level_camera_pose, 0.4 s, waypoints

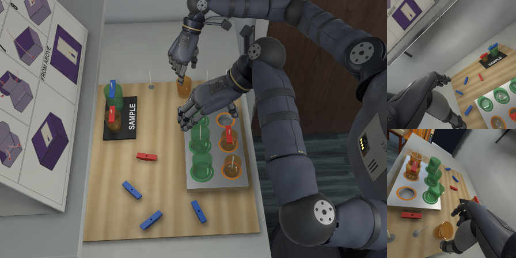R -24 1028 954, 0 100 0, -48 0 -88, 44, tips 15 7 124, 15 87 126, 7 44 74, -10 41 66, -21 39 59. L 32 796 607, 0 100 0, 100 0 10, 96, tips 15 12 123, 21 -106 124, 4 -106 125, -13 -107 122, -28 -104 102. Camera 1140, 0 81 58, 100 0 0
R494757488500600500452500412044t500500500i500500500m500500500r500500500l500500500 L508699402500600500600500510096t500500500i500500500m500500500r500500500l500500500

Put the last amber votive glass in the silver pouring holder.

R491761489500600500451500413044r500500499l501500499
